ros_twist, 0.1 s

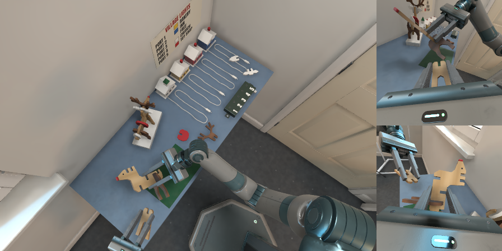R 579 -162 156, 56 64 -52, 78 -62 8, 47. L 533 -30 119, -4 -92 -40, -93 -11 34, 45. Base. Camera 408 -164 1119, 11 -28 -95, -92 -40 1

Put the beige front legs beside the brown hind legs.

right_twist: {linear: {x: 0.000, y: 0.000, z: 0.000}, angular: {x: 0.00, y: 0.00, z: 0.00}}
right_gripper: {position: 0.037}
left_twist: {linear: {x: -0.007, y: -0.020, z: 0.050}, angular: {x: -0.21, y: 0.43, z: 0.50}}
left_gripper: {position: 0.036}
cmd_vel: {linear: {x: 0.000, y: 0.000}, angular: {z: 0.00}}
